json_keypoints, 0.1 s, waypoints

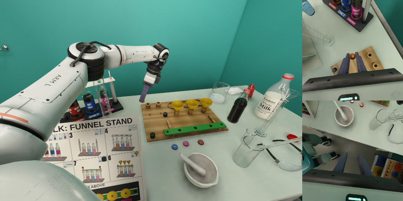R 377 -190 197, 12 17 -98, 81 -59 0, 42. L 570 423 146, -16 30 -94, 89 45 -1, 23. Base. Head 36 35. Camera 141 52 528, 66 48 -57, 59 -81 0
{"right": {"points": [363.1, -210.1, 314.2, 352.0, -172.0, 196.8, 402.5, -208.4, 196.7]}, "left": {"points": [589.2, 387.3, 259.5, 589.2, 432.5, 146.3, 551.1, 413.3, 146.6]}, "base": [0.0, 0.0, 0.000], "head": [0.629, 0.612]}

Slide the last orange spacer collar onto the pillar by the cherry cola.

{"right": {"points": [362.9, -210.0, 314.3, 351.9, -171.9, 196.9, 402.4, -208.4, 196.8]}, "left": {"points": [579.0, 487.0, 344.3, 594.6, 528.4, 231.3, 557.9, 526.7, 231.6]}, "base": [0.2, 0.0, 0.000], "head": [0.624, 0.612]}
